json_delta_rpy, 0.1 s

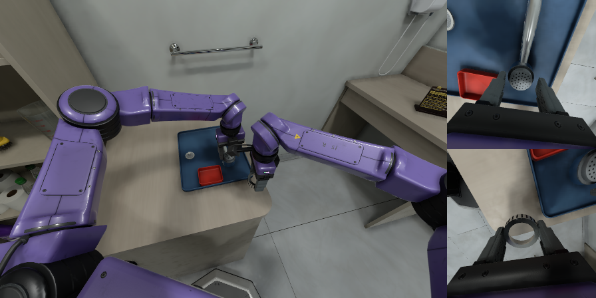R 449 -2 85, 0 0 -100, 93 36 0, 59. L 550 118 63, 0 0 -100, 49 -87 0, 57. Base. Head 16 48. Camera 127 22 565, 65 19 -74, 27 -96 0

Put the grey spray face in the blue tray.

{"right": {"grip": 0.53}}
